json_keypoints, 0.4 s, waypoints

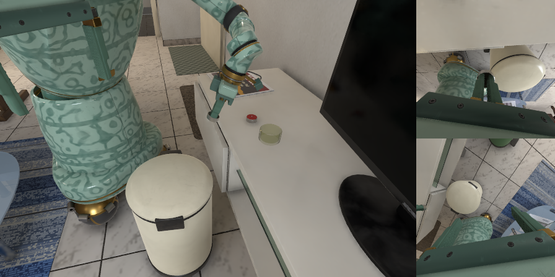R 474 -261 730, 0 1 -100, 0 -100 -1, 110. L 485 113 491, -31 -20 -93, 46 -89 3, 8. Camera 788 -399 855, -43 67 -61, 85 53 -1
{"right": {"points": [474.4, -261.7, 849.9, 474.0, -195.7, 730.4, 473.8, -325.7, 729.3]}, "left": {"points": [522.6, 136.9, 602.8, 491.5, 100.7, 491.8, 478.5, 125.7, 490.8]}}

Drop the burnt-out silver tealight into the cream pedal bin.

{"right": {"points": [474.4, -261.6, 850.2, 474.0, -195.7, 730.7, 473.9, -325.6, 729.6]}, "left": {"points": [451.9, 121.3, 545.2, 412.0, 66.9, 443.9, 388.3, 99.1, 443.9]}}
